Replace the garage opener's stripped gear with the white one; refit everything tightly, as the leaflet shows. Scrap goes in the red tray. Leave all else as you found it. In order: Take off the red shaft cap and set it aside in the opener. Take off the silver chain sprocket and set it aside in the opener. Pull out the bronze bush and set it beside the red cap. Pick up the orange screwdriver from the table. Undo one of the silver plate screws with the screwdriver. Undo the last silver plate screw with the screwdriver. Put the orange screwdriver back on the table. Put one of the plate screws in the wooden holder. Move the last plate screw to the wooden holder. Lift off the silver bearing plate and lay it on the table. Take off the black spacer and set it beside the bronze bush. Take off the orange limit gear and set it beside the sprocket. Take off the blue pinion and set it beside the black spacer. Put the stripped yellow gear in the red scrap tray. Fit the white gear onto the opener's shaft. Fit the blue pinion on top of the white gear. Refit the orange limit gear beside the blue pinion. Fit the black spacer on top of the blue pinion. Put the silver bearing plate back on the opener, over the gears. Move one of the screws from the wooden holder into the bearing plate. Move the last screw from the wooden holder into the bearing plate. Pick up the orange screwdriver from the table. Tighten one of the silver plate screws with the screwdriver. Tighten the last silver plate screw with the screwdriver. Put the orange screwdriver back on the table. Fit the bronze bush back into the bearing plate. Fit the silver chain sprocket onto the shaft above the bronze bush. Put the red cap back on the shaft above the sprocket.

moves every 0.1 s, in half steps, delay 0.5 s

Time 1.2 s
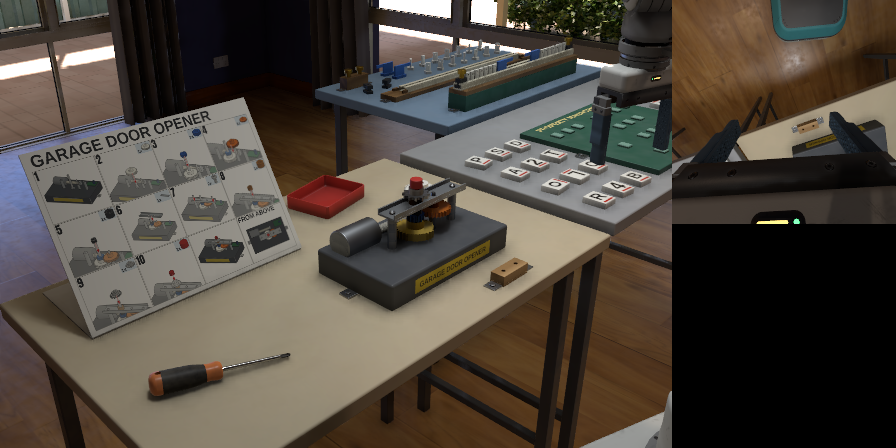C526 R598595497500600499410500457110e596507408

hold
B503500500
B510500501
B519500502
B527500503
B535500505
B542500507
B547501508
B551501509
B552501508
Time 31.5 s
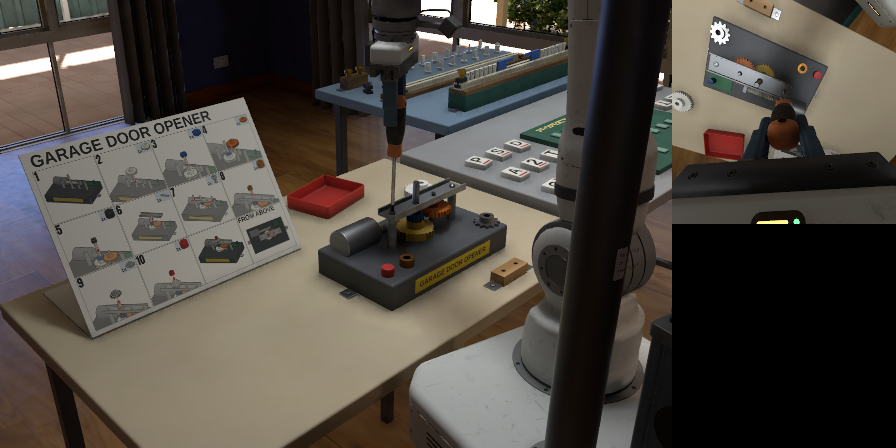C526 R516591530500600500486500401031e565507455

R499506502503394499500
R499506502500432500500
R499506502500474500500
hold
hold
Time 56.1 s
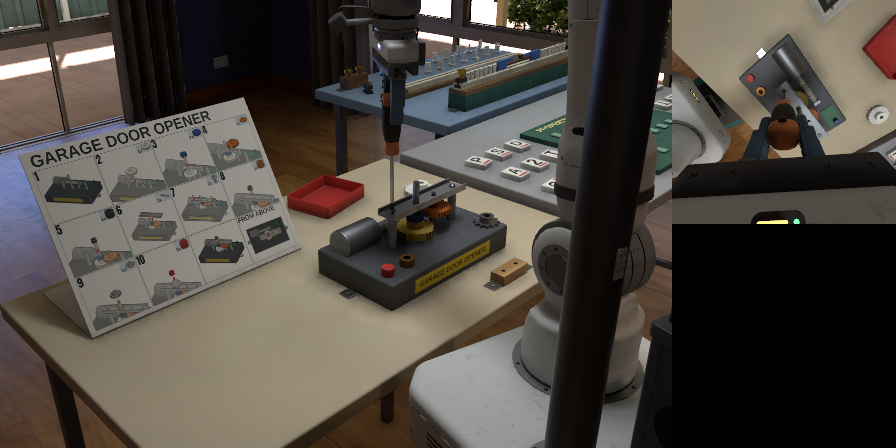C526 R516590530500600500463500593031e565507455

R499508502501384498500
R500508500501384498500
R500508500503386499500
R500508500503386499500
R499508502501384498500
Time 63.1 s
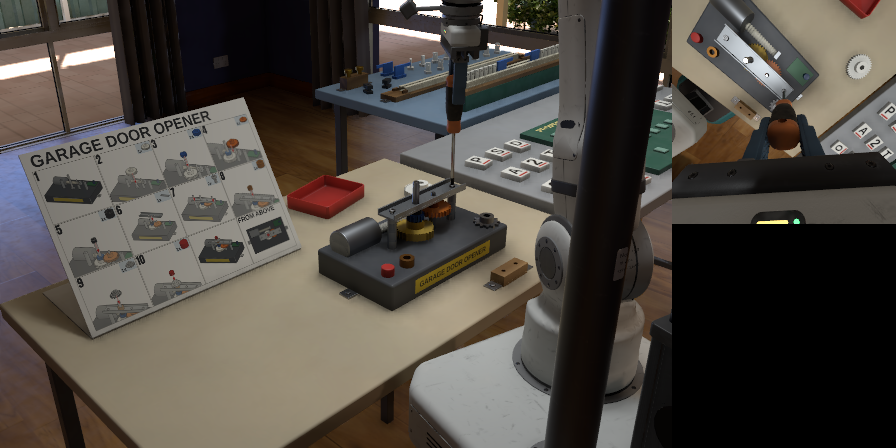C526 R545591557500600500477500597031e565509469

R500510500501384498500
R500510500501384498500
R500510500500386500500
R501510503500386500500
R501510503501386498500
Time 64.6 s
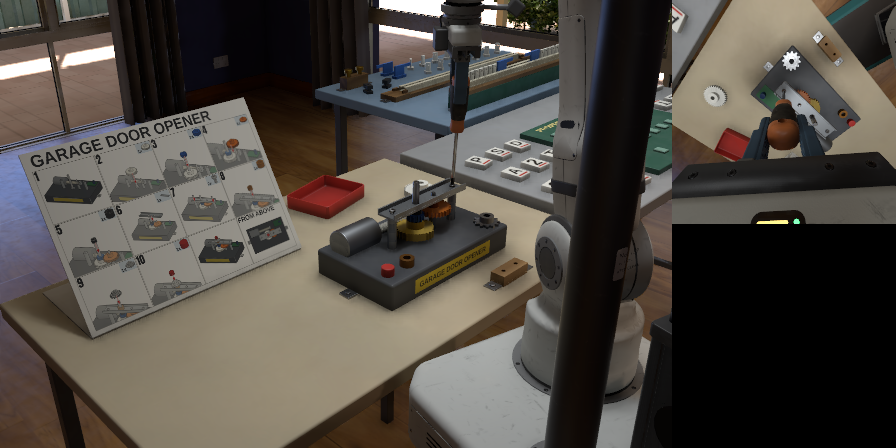C526 R545591557500600500523500403031e565509469

hold
R499500502500484500500
R499494502500478500500
R500492500500524500500
R501494498500580500500
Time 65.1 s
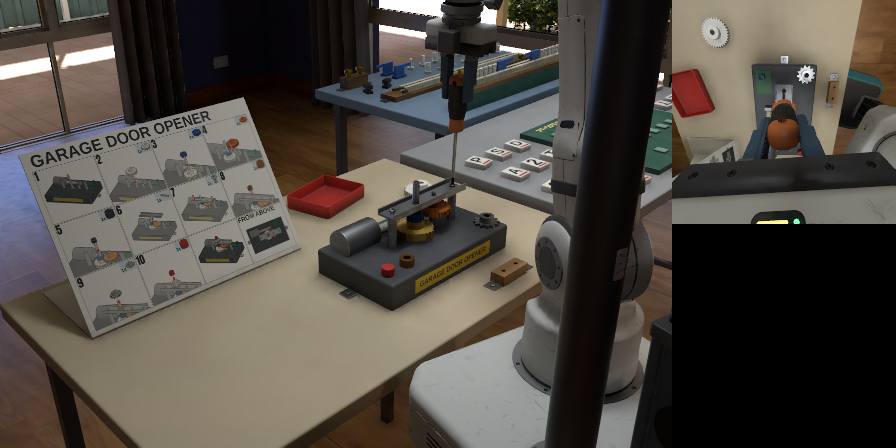C526 R545591557500600500575500434031e565509469

R501498498500608500500
R501500498499612502500
R501500498499612502500
R500498500500614500500
R498498499500614500500
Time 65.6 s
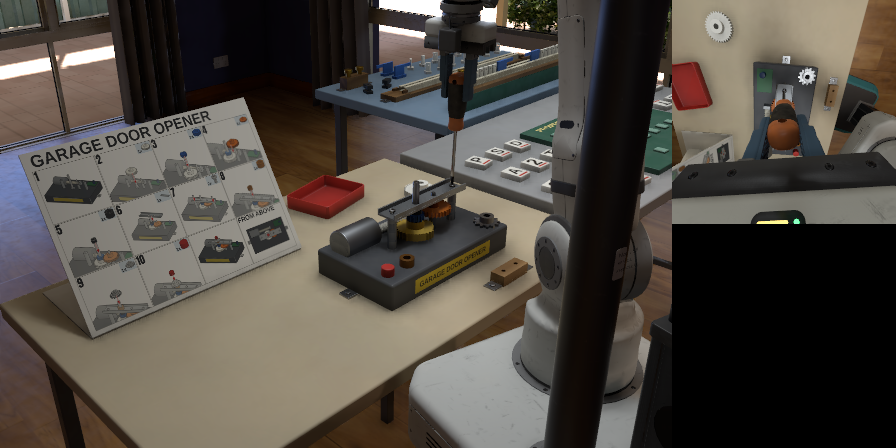C526 R545590557500600500569500427031e565509469

R499500497499612502500
R501500498499612502500
R500500500499614502500
R497498501500614500500
R498498499500614500500
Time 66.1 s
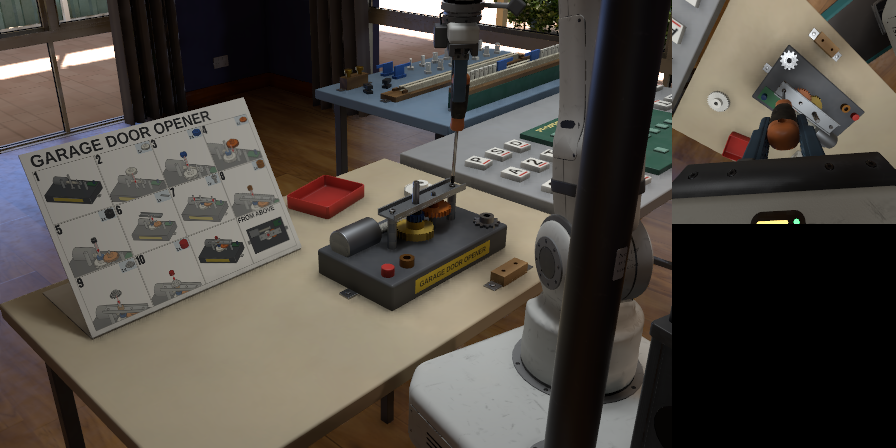C526 R545590557500600500472500404031e565509469

R498500499499612502500
R500500500499612502500
R500500500499614502500
R499500502499614502500
R499498502499614502500
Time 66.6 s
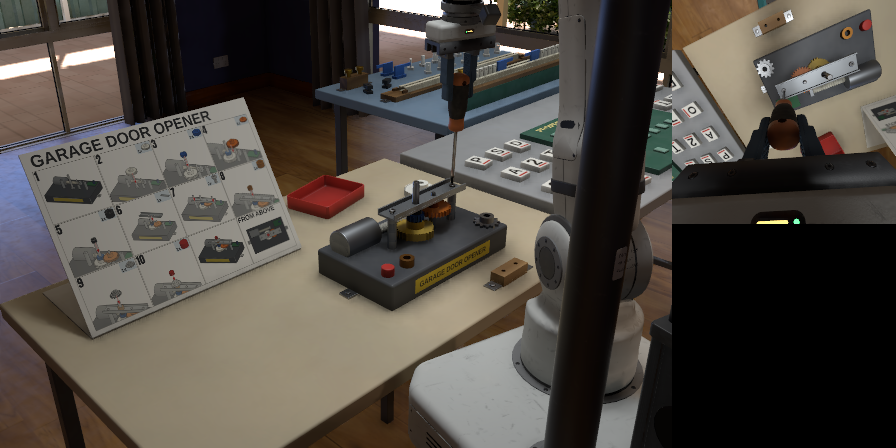C526 R545590557500600500403500476031e565509469

R500498500500614500500
R500500500500612500500
R500500500499612502500
R499500502499614502500
R500500500500608500500
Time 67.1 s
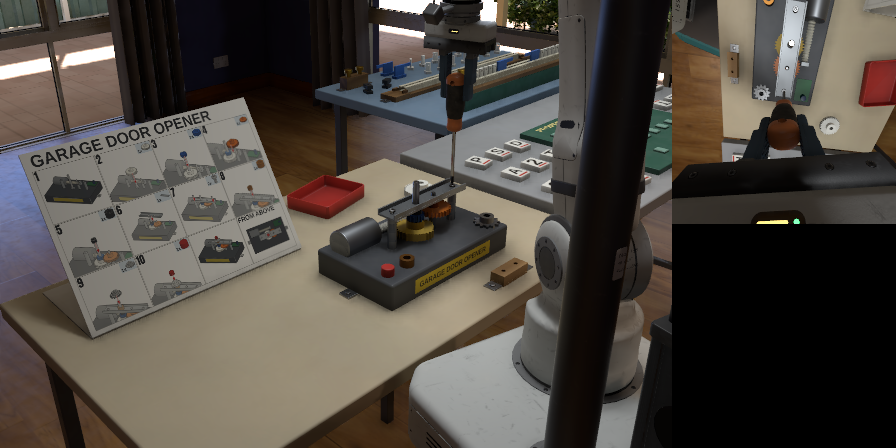C526 R545590557500600500430500572031e565509469

R500506500500582500500
R500512500500544500500
R500510500500478500500
R500508500500420500500
R500508500500392500500
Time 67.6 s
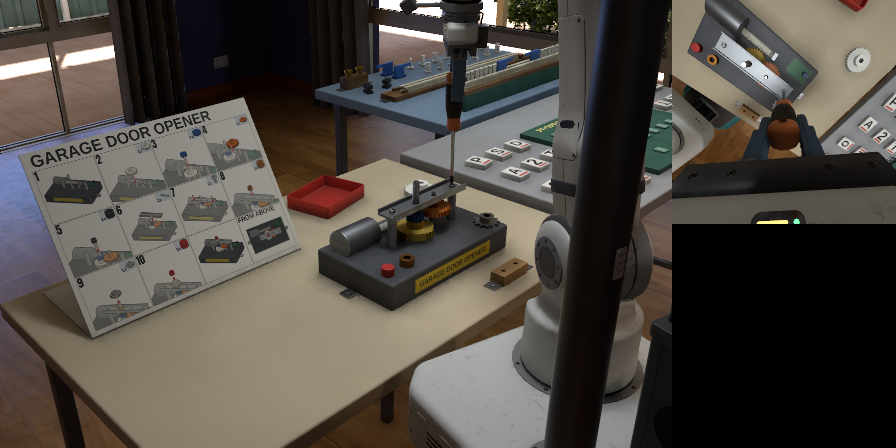C526 R545590557500600500527500596031e565509469

R500508500500386500500
R498508499500384500500
R500508500500384500500
R500508500500384500500
R500508500500384500500
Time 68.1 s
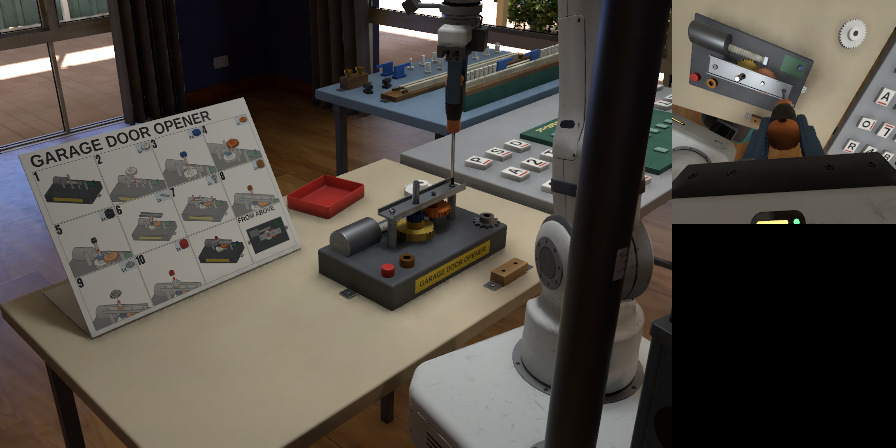C526 R545591557500600500519500598031e565509469

R500508500501384498500
R500506500501384498500
R500506500500384500500
R502506501500384500500
R500506500500384500500
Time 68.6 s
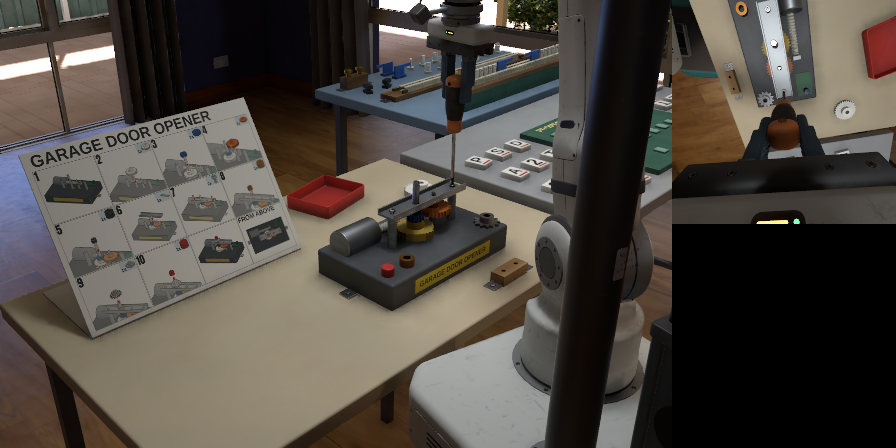C526 R545591557500600500424500565031e565509469

R500506500501384498500
R500506500501384498500
R502506501500384500500
R502506501500384500500
R499506502501386498500
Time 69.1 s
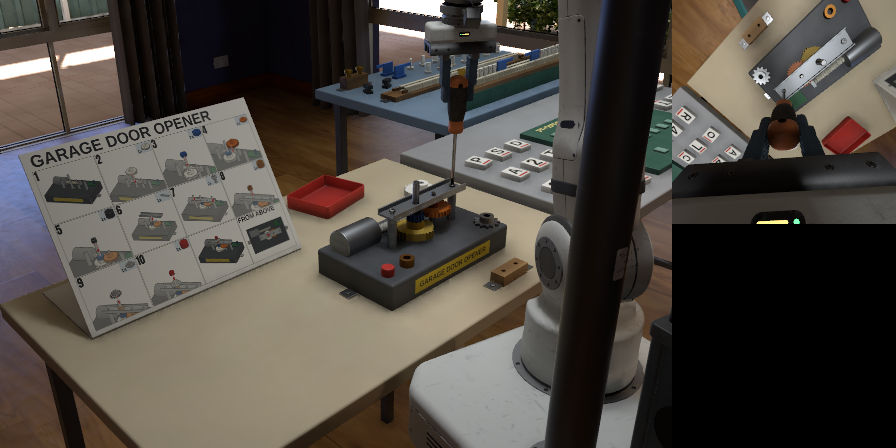C526 R545591557500600500406500467031e565509469

R499506502501386498500
R501506503500384500500
R501506503500384500500
R499504502501390498500
R499498502501414498500
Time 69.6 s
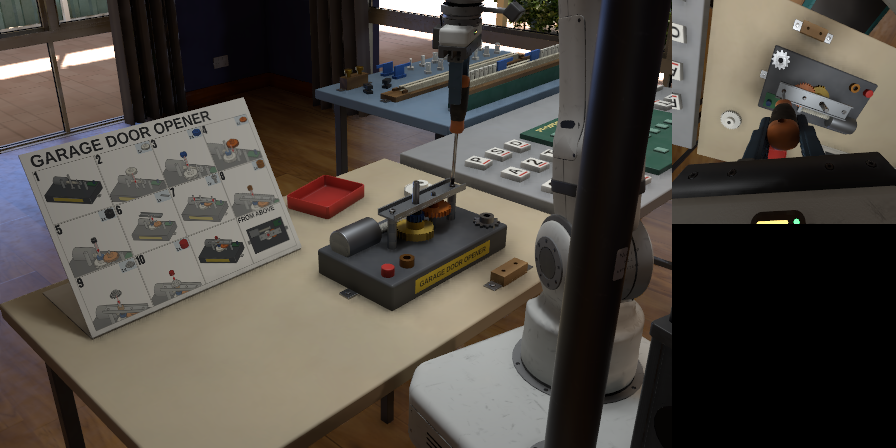C526 R545591557500600500482500402031e565509469

R500492500502452501500
R500490500502520501500
R501492498500580500500
R501498498499608502500
R501500498499612502500
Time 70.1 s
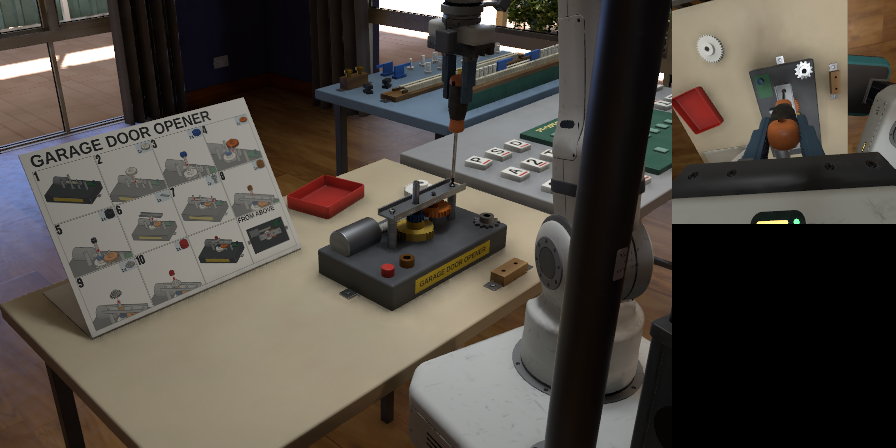C526 R545591557501600500573500432031e565509469

R501500498499612502500
R500498500500614500500
R500500500498614499500
R498498499499612502500
R498500499499612502500
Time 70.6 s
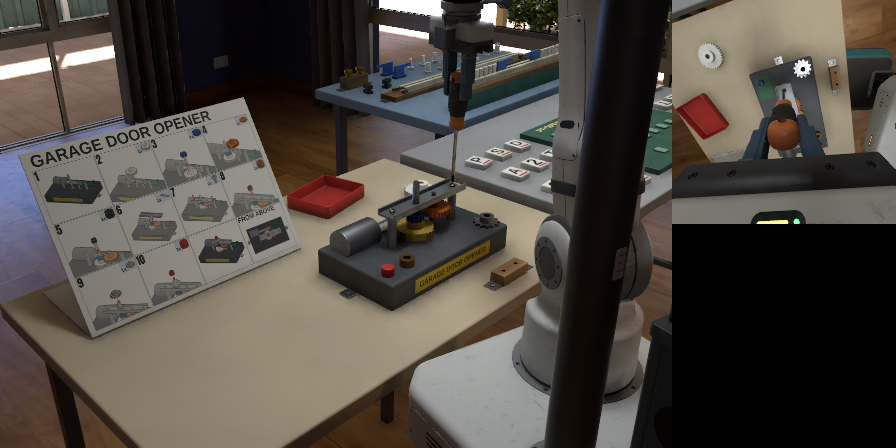C526 R545590557500600500534500406031e566509468

R499500497499614502500
R498500499499614502500
R500498500499614502500
R500498500500614500500
R500500500500612500500
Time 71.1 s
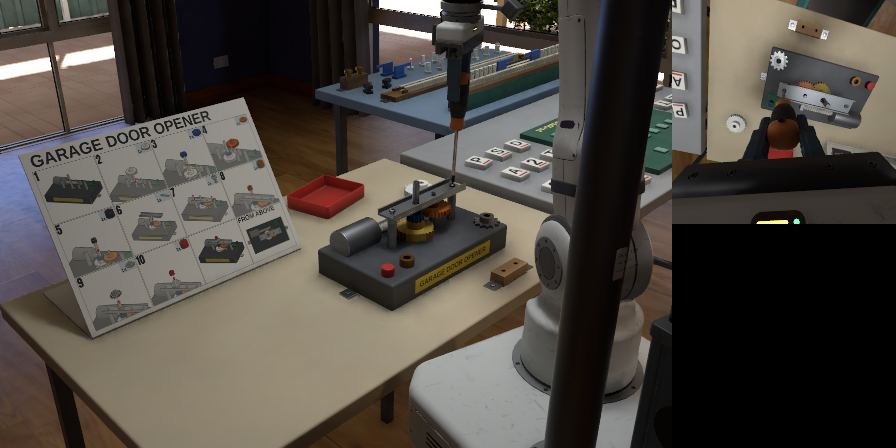C526 R545590557500600500436500423031e565509469

R497500501499612502500
R497500501499614502500
R500498500499614502500
R500498500499614502500
R500498500499614502500
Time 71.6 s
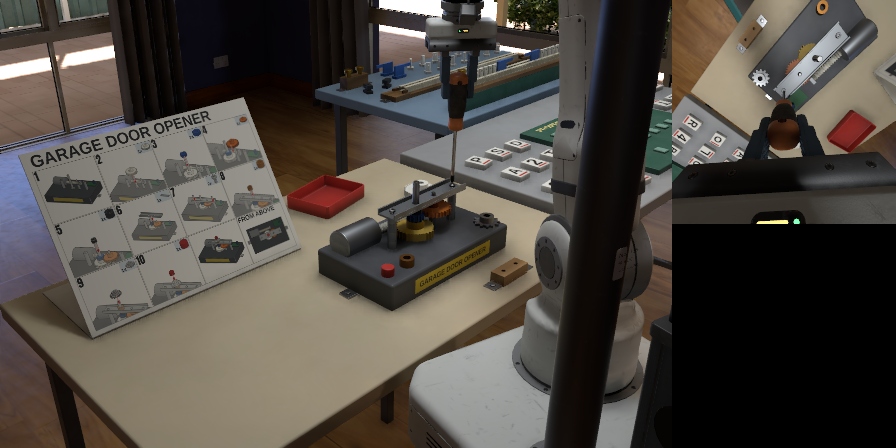C526 R545590557500600500402500517031e565509469

R499500502500612500500
R501500503500612500500
R502500501500606500500
R500500500499568502500
hold
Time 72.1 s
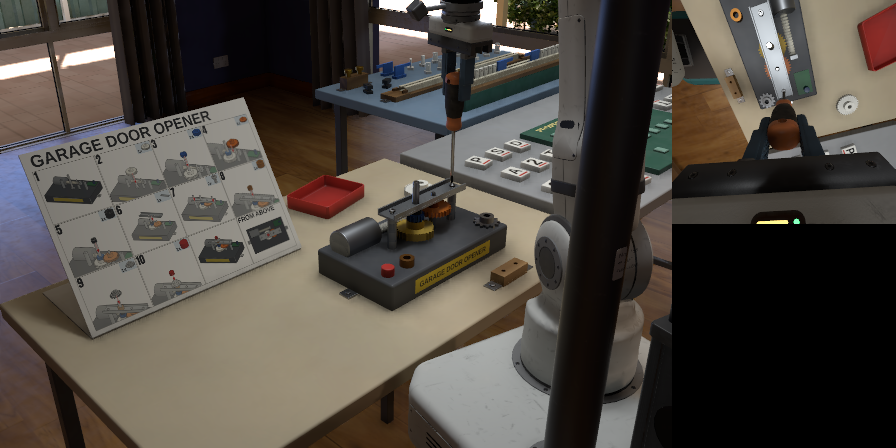C526 R545589557499600500466500594031e565509469

R500498500500504500500
hold
hold
R500508500500514500500
R500514500500520500500
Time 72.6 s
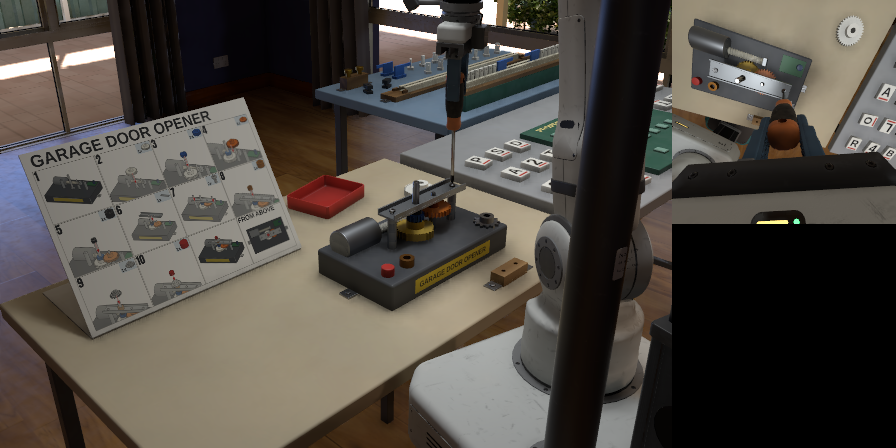C526 R545590558499600500545500589031e565509469

R500510500500476500500
R500506500500420500500
R500506500500392500500
R500506500501386498500
R498506499501386498500
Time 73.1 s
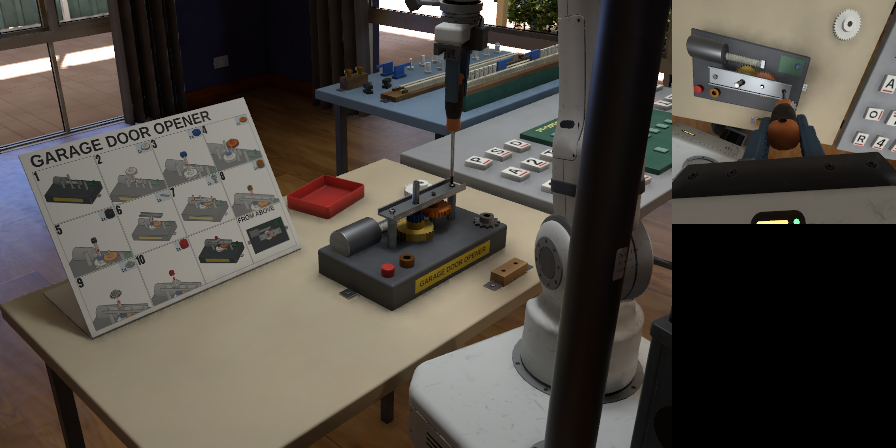C526 R545591557500600500553500585031e565509469

R500506500501384498500
R500506500500384500500
R500506500500386500500
R500504500500386500500
R500506500500384500500
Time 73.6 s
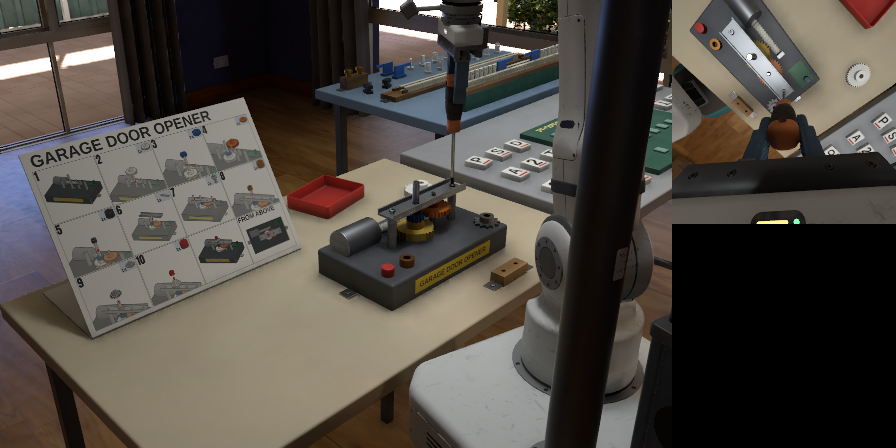C526 R545591557500600500467500594031e565509469

R500504500500384500500
R500504500502386501500
R500504500502386501500
R502504501500386500500
R499504502500384500500
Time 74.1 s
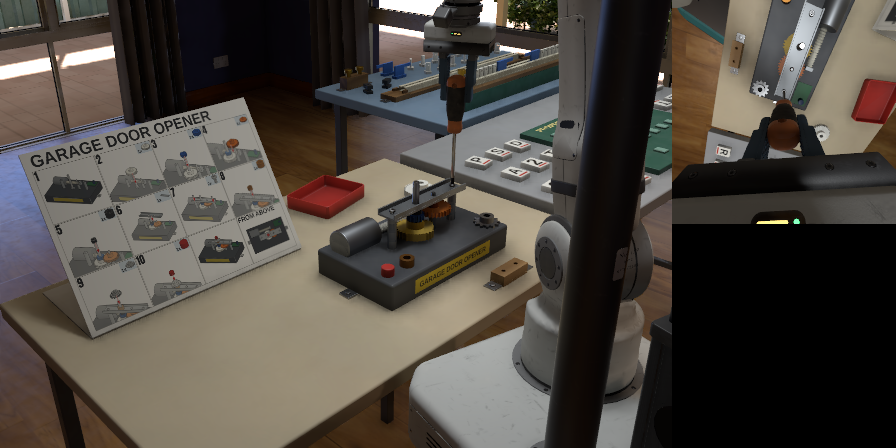C526 R545591557500600499402500518031e565509469

R499504502501384498500
R500504500502386501500
R502504501500386500500
R499504502500386500500
R499504502501384498500
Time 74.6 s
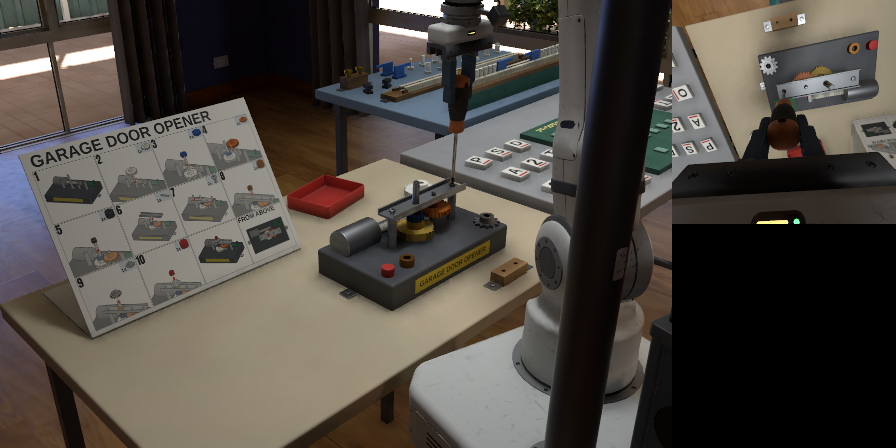C526 R545591557500600500435500424031e565509469

R499504502500384500500
R499504502500390500500
R499498502500416500500
R498490499500454500500
R501490498502520501500
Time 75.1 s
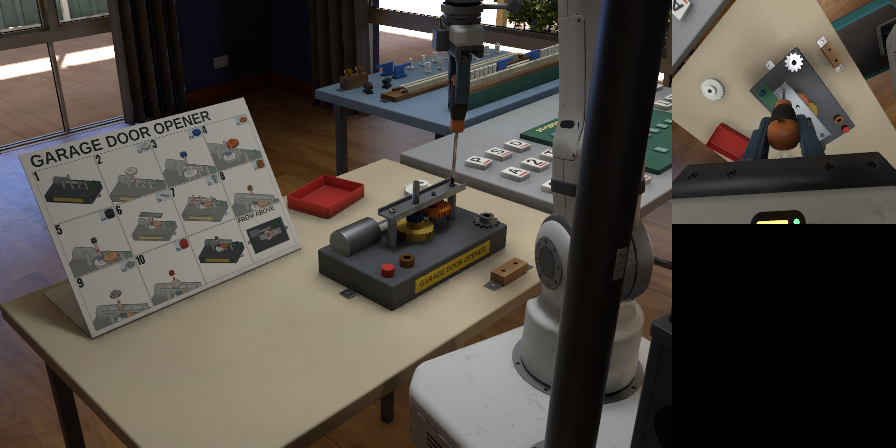C526 R545591557501600500533500406031e565509469

R501494498502580501500
R501498498499608502500
R500498500499612502500
R500500500499614502500
R501500498499614502500
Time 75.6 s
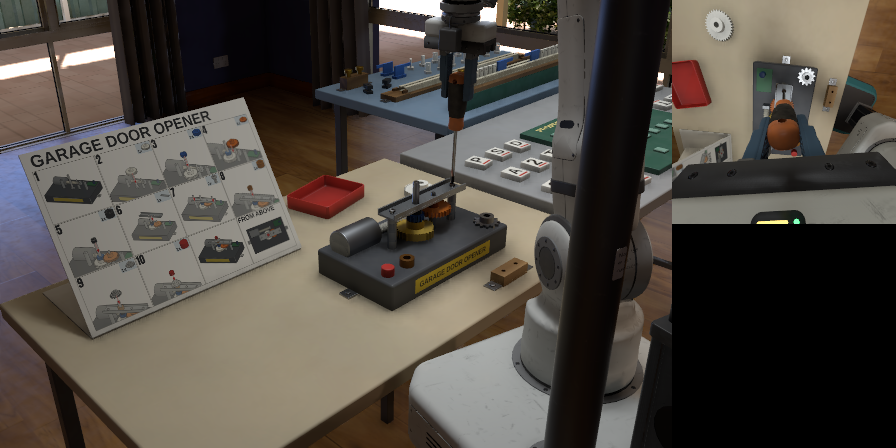C526 R545590558500600500575500434031e565509469

R501500498497612501500
R498498499498612499500
R498498499500614500500
R498500499499614502500
R501500498499614502500
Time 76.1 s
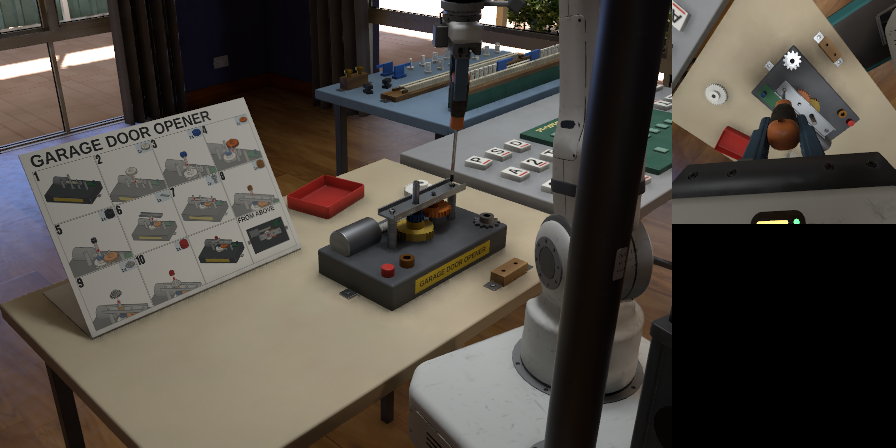C526 R545590557500600500483500402031e566509468

R500500500499614502500
R498498499500612500500
R498498499500612500500
R497500501499614502500
R499500502499614502500
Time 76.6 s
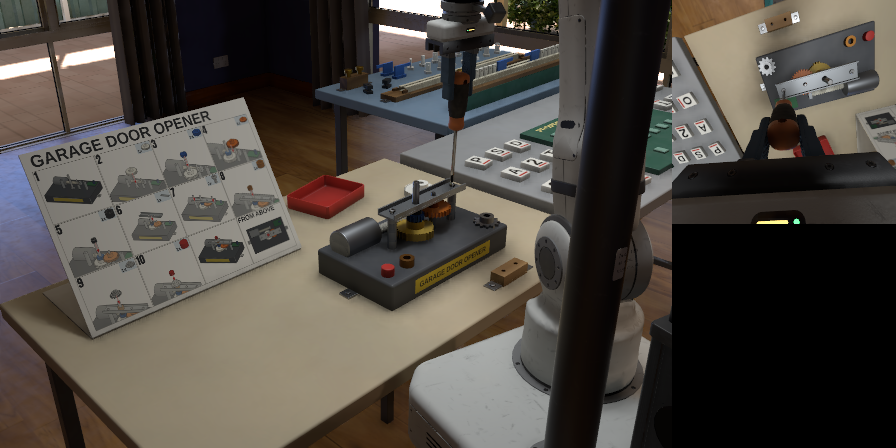C526 R545589557500600500406500466031e565509469

R499498502499614502500
R500498500499612502500
R500500500500612500500
R502500501500614500500
R500500500499614502500
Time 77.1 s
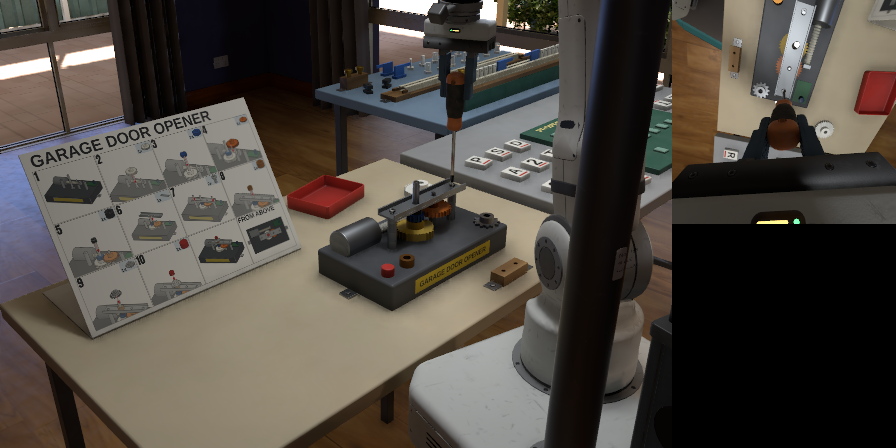C526 R545589557500600500423500564031e565509469

R500500500499608502500
R502506501500582500500
R499512502500544500500
R500510500500478500500
R498506499500420500500
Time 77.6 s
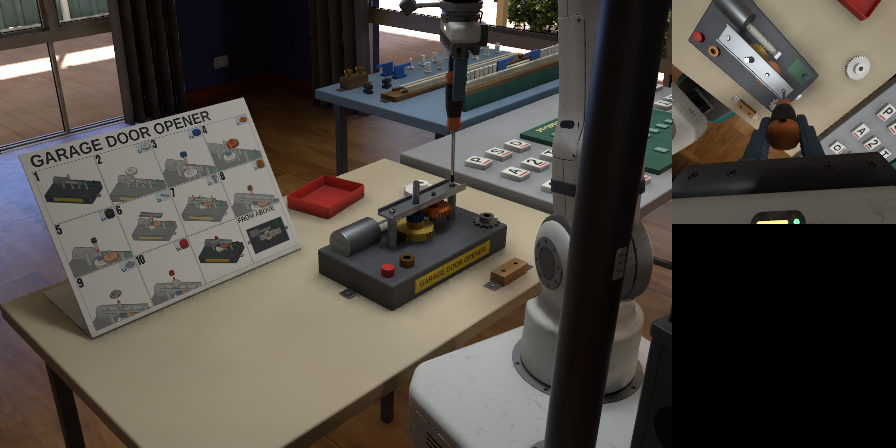C526 R545589557500600500517500599031e565509469

R500506500501392498500
R500506500501386498500
R500506500500384500500
R500504500501384498500
R500504500501384498500
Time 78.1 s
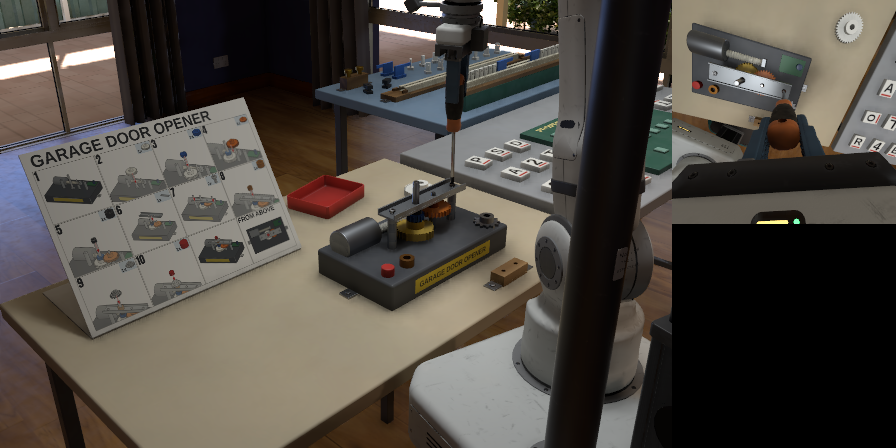C526 R545590557500600500528500596031e565509469

R500504500501384498500
R502504501500384500500
R500504500501384498500
R500504500501384498500
R502504501503384499500
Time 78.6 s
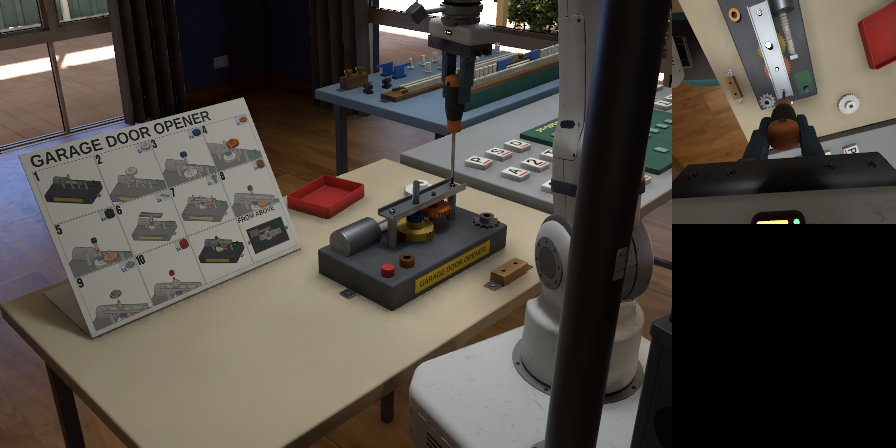C526 R545591557500600500431500573031e565509469

R502504501500384500500
R502504501500384500500
R499504502501384498500
R500504500503386499500
R499504502500386500500
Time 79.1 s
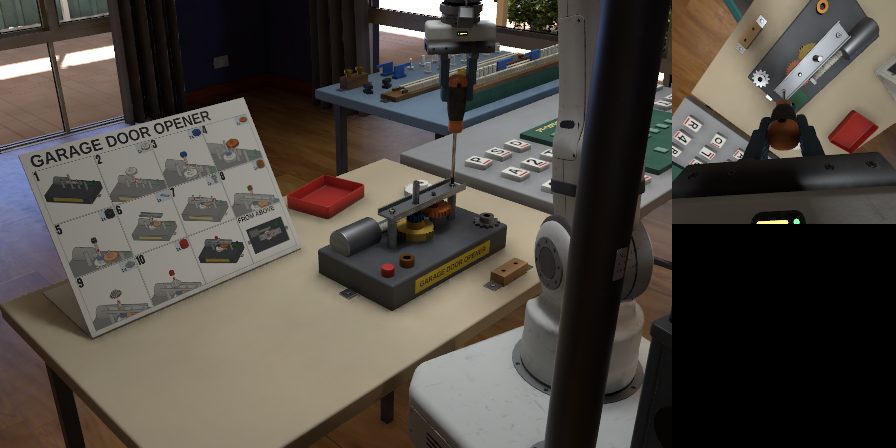C526 R545591557500600500403500477031e565509469

R501504503500384500500
R499504502500384500500
R499504502502384501500
R499504502502384501500
R499504502500392500500
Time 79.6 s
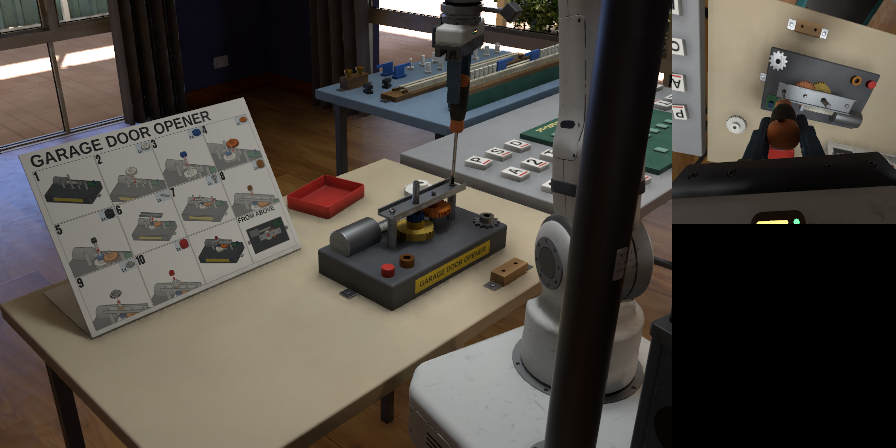C526 R545591557500600500471500404031e565509469

R497504501500430500500
hold
hold
hold
R500498500500482500500
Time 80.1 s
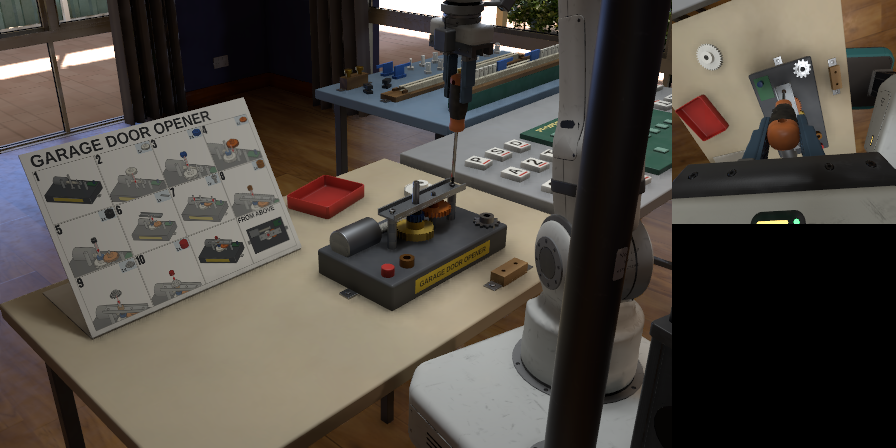C526 R545591558500600500567500426031e565509469

R500492500500478500500
R500492500501524503500
R501496498501580503500
R503498499500608500500
R501498498498612499500
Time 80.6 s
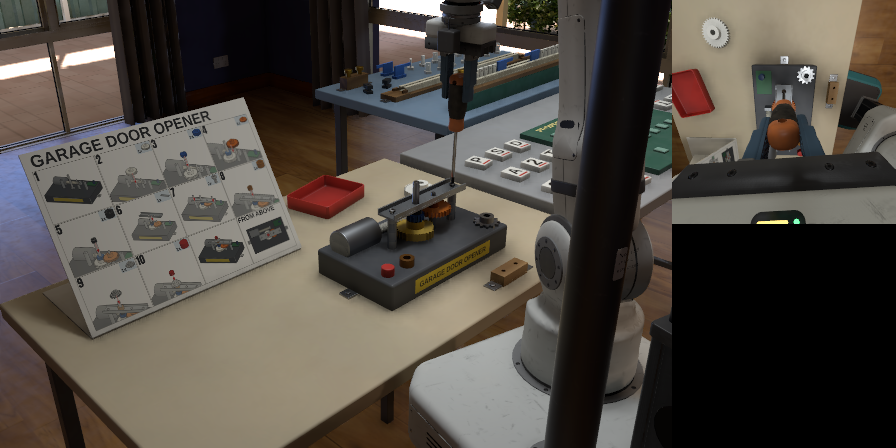C526 R545591558501600500578500437031e565509469

R499500497499612502500
R501500498499612502500
R501498498499614502500
R498498499499614502500
R498500499500614500500
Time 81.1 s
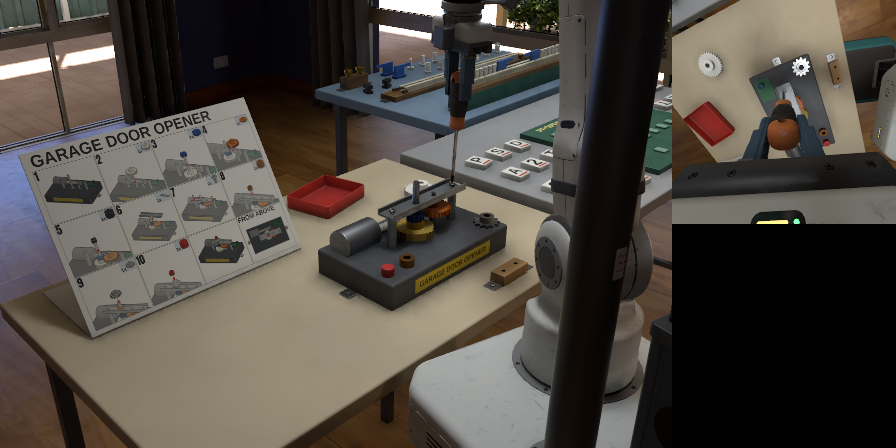C526 R546589557500600500524500403031e566509469

R498500499498612499500
R498500499499612502500
R498498499499614502500
R500498500499614502500
R499500502499614502500
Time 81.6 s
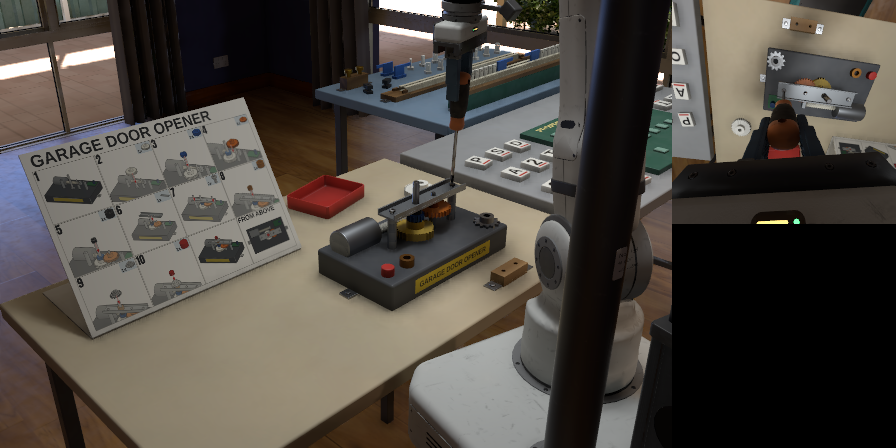C526 R545590557500600500428500431031e566509468

R499500502499614502500
R498500499500612500500
R500498500500612500500
R499498502499614502500
R499498502499614502500
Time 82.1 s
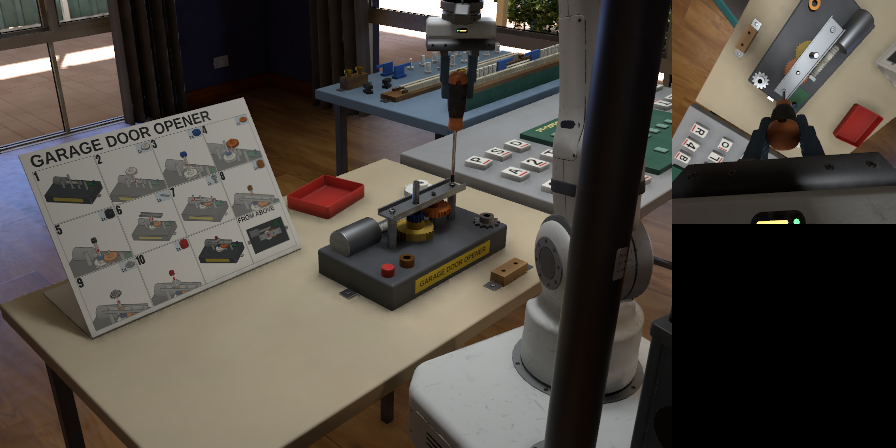C526 R545590557500600500404500528031e565509469

R499500502500612500500
R500500500500612500500
R502502501499608502500
R502508501499584502500
R500512500500546500500
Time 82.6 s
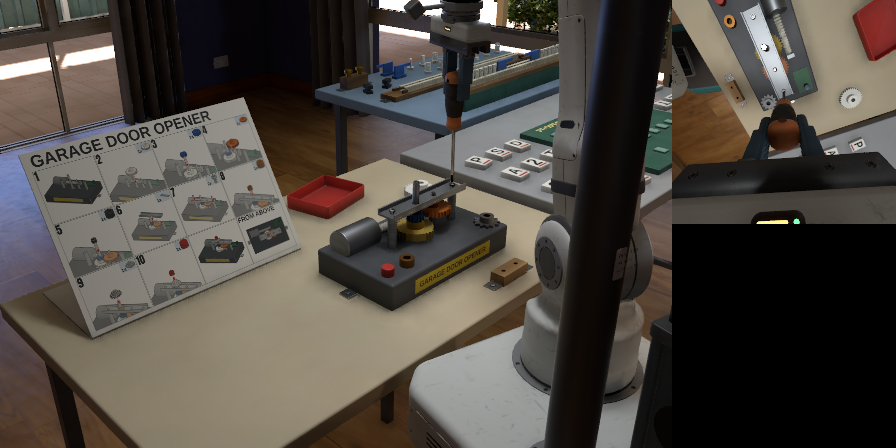C526 R545589557500600500476500597031e565509469

R498510499500478500500
R500510500500418500500
R500510500500390500500
R498508499501386498500
R498508499501386498500
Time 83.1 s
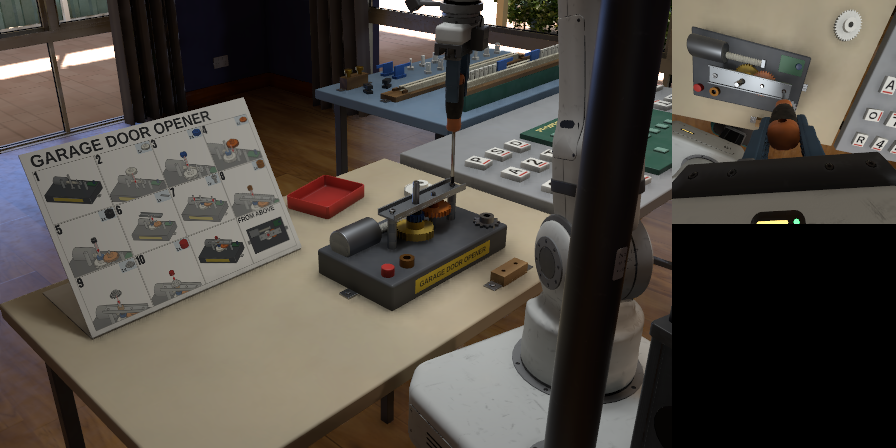C526 R545590558500600500553500585031e565509469

R500508500501384498500
R502508501500384500500
R502508501500384500500
R500508500501384498500
R500508500501384498500
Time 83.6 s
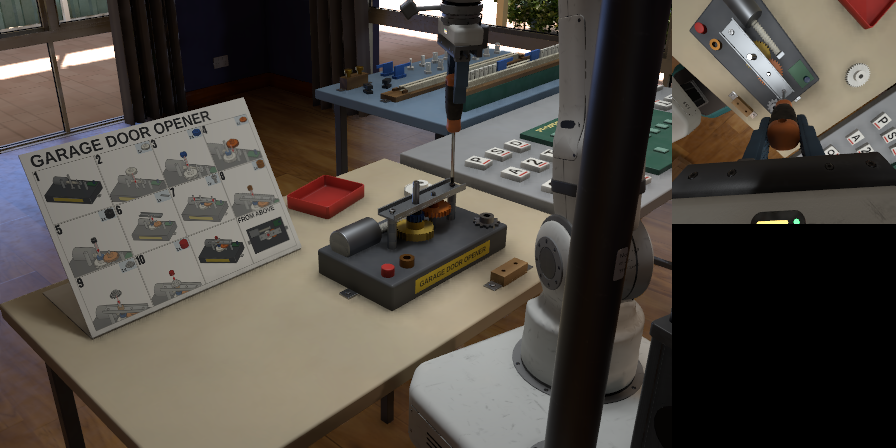C526 R545590557500600500467500594031e565509469

R502508501501384498500
R502508501500384500500
R502508501500384500500
R502508501503384499500
R502508501503384499500
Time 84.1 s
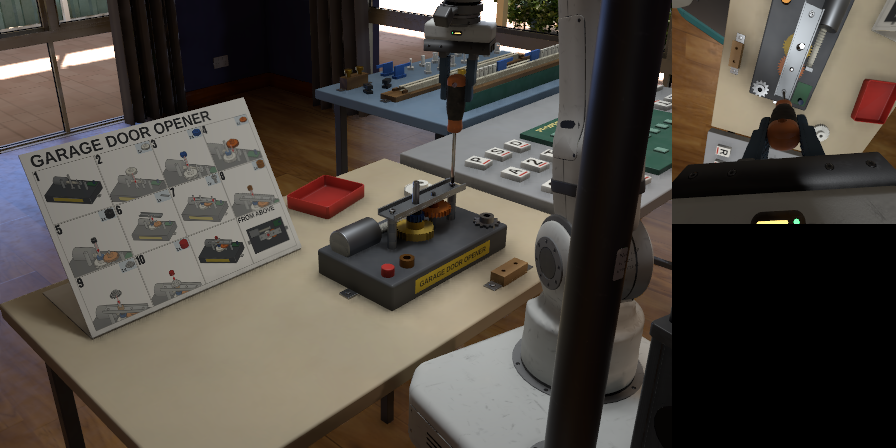C526 R545590557500600500402500519031e565509469

R501508503501384498500
R500508504501386498500
R499508502501386498500
R499508502502384501500
R499508502500384500500
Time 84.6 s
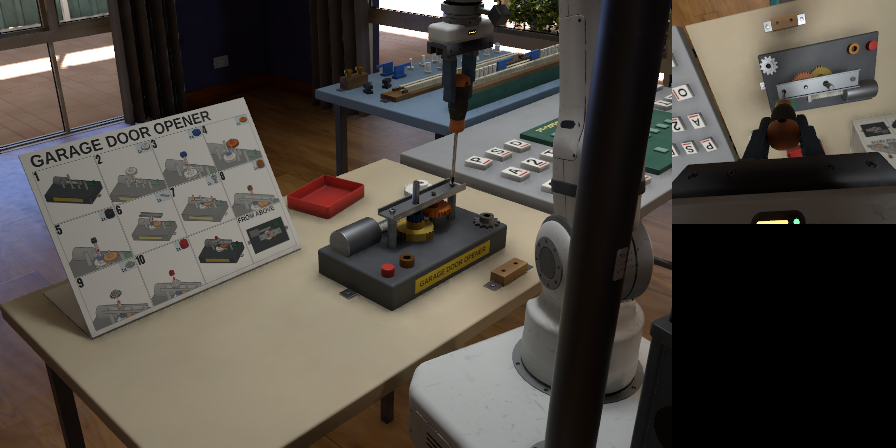C526 R546590557500600500435500424031e566509469

R498508503500384500500
R499506502500388500500
R499500502500414500500
R500494500500454500500
R500492500500520500500
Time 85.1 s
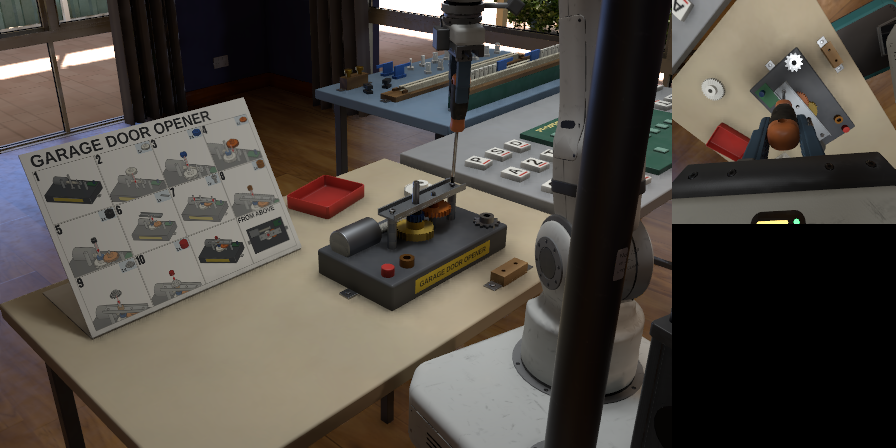C526 R546590557500600500533500406031e565509469

R501494498502580501500
R501498498499608502500
R501498498499612502500
R501498498500612500500
R499500497500612500500
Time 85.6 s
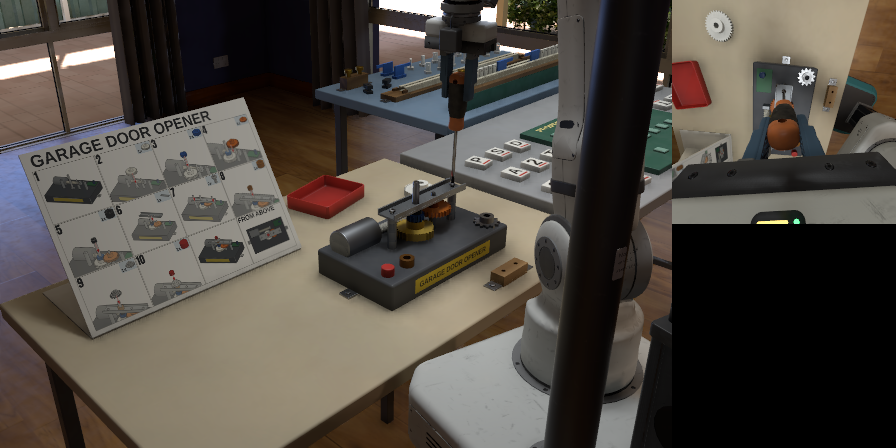C526 R545590558500600500575500434031e565509469

R498500499499614502500
R498500499499614502500
R498498499499614502500
R499498497499612502500
R500498500499612502500
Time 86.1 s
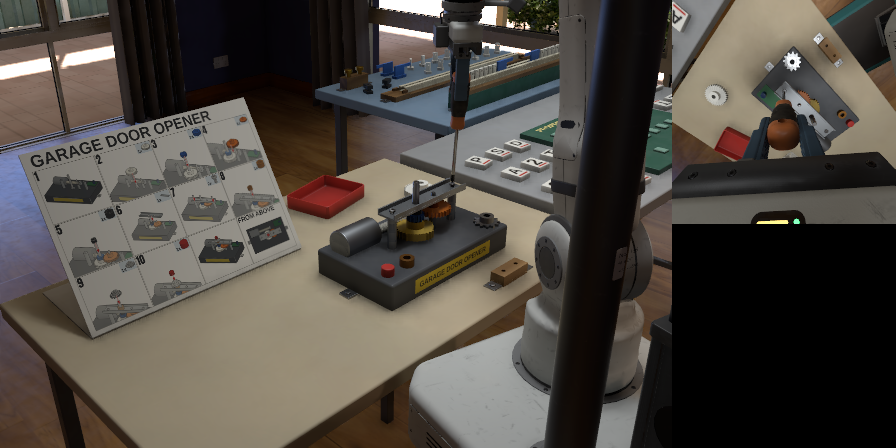C526 R546589557500600500483500401031e566509468

R500500500497614501500
R497500501497614501500
R497500501500614500500
R498500499500612500500
R500500500499612502500
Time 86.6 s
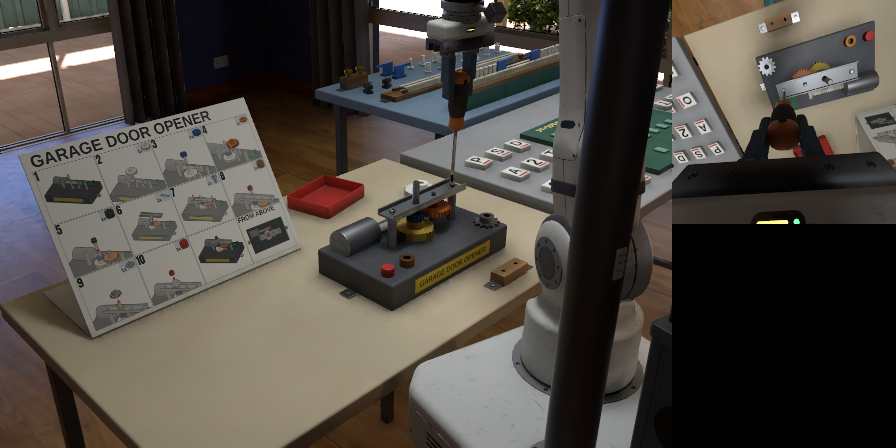C526 R545589557500600500406500465031e566509468

R500498500499614502500
R499498502500614500500
R499498502500614500500
R499500502499614502500
R502500501499612502500
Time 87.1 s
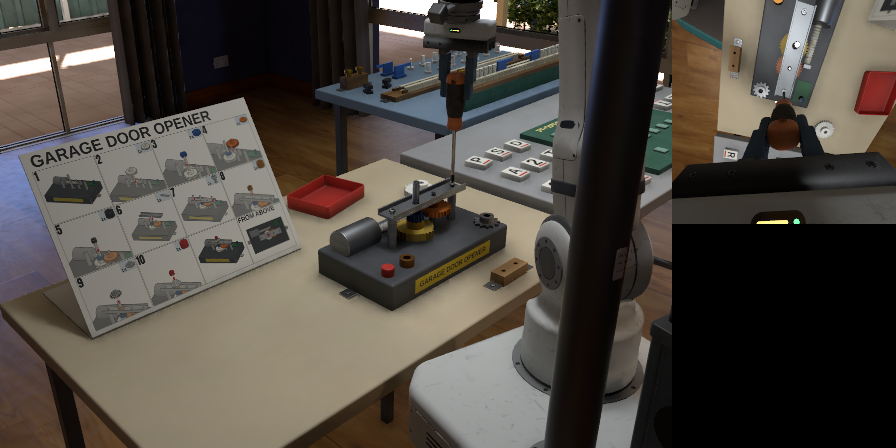C526 R545589557500600500423500564031e565509469

R502500501500604500500
R500500500500566500500
R500500500500526500500
hold
R500498500
